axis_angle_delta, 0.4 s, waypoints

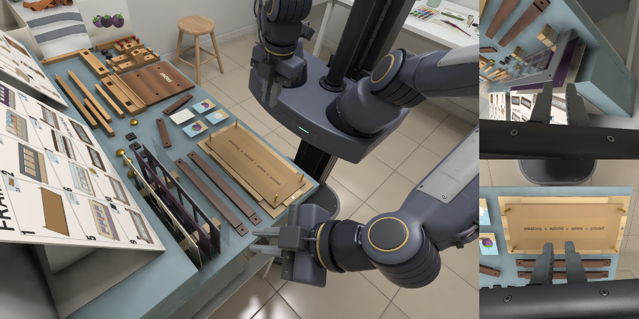R 299 6 219, 0 0 -100, -8 100 0, 13. L 561 243 179, 26 -67 -70, 76 59 -29, 16. Base. Camera 742 344 634, -47 -44 -77, -74 67 7

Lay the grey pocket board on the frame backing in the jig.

right position: 0.0 0.0 0.0
left position: 1.6 -0.3 -5.9; rotation: -0.53 -0.53 -0.66 25.8
base: 0.0 0.0 0.0
